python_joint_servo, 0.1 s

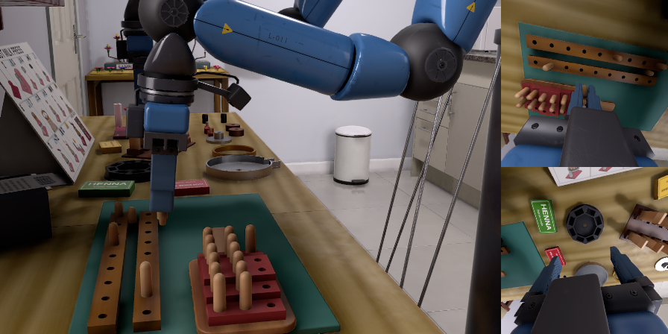R joints 5 27 87 0 -114 -5, 582 -261 166, 0 0 -100, 0 -100 0, 94. L joints 1 18 90 0 -102 -2, 560 222 104, 9 -1 -100, -2 -100 0, 11. Torso joints 716. Base. Camera 569 869 316, -18 -95 -26, -98 18 0
right.servo_j([0.090, 0.476, 1.512, 0.000, -1.988, -0.090])
right.gripper.move(0.094)
left.servo_j([0.016, 0.309, 1.568, 0.008, -1.783, -0.035])
left.gripper.move(0.011)
torso.move(0.716)
base.move(0.000, 0.000, 0.000)

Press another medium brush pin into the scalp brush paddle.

left.servo_j([0.063, 0.192, 1.751, 0.010, -1.857, -0.081])
left.gripper.move(0.000)
